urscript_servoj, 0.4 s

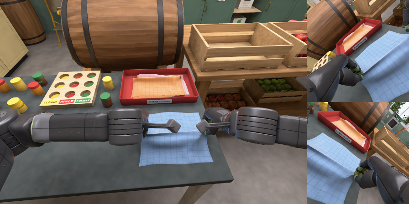R joints 78 66 -85 140 -139 78 -102, 394 -209 56, 2 3 -100, 100 1 2, 0, tips 15 43 123, 20 56 125, 4 55 125, -13 50 122, -28 53 110. L joints 75 24 -81 126 37 -101 87, 399 12 58, 0 -2 -100, -100 9 -1, 0, tips 16 -37 125, 23 -51 126, 5 -48 125, -12 -47 122, -28 -49 109. Torso joints 244. Base. Head -3 42. Camera 117 -6 512, 68 -4 -73, -5 -100 0
servoj([1.3693, 1.1473, -1.4784, 2.4378, -2.4177, 1.3563, -1.7752]) # right
rq_move(255) # right
set_thumb([0.015, 0.043, 0.123]) # right
set_index([0.020, 0.056, 0.125]) # right
set_middle([0.004, 0.055, 0.125]) # right
set_ring([-0.013, 0.050, 0.122]) # right
set_little([-0.028, 0.053, 0.110]) # right
servoj([1.3006, 0.4201, -1.4062, 2.2053, 0.6509, -1.7566, 1.5232]) # left
rq_move(255) # left
set_thumb([0.016, -0.037, 0.125]) # left
set_index([0.023, -0.051, 0.126]) # left
set_middle([0.005, -0.048, 0.125]) # left
set_ring([-0.012, -0.047, 0.122]) # left
set_little([-0.028, -0.049, 0.109]) # left
set_torso([0.244])
set_base([0.000, 0.000, 0.0000])
set_head([-0.0522, 0.7340])

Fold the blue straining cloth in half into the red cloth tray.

servoj([1.3915, 1.1471, -1.4623, 2.4407, -2.3821, 1.3711, -1.7851]) # right
set_thumb([0.019, 0.069, 0.109]) # right
set_index([0.020, 0.040, 0.118]) # right
set_middle([0.005, 0.047, 0.121]) # right
set_ring([-0.013, 0.051, 0.122]) # right
servoj([1.3136, 0.4166, -1.3881, 2.2067, 0.6726, -1.7697, 1.5170]) # left
set_thumb([0.020, -0.072, 0.108]) # left
set_index([0.018, -0.031, 0.117]) # left
set_middle([0.005, -0.040, 0.121]) # left
set_little([-0.028, -0.050, 0.109]) # left
